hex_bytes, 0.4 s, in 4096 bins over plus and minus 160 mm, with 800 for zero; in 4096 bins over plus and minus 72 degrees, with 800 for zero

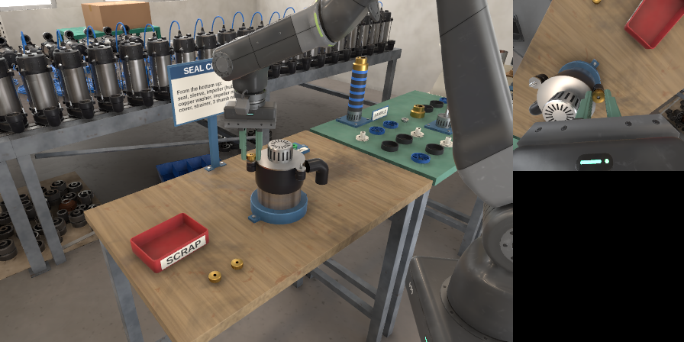R -15 375 757, 0 100 0, -100 0 8, 22. Camera 534, 0 49 87, 100 1 0

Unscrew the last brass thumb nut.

8018018008047FF4BDFFF
